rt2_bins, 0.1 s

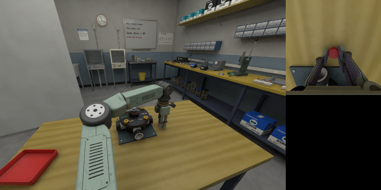R 637 -385 20, 0 0 -100, -98 19 0, 28. Base. Camera 238 -42 469, 80 -42 -43, -46 -89 0

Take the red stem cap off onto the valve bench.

0 128 128 128 128 128 128 160 128 128 128
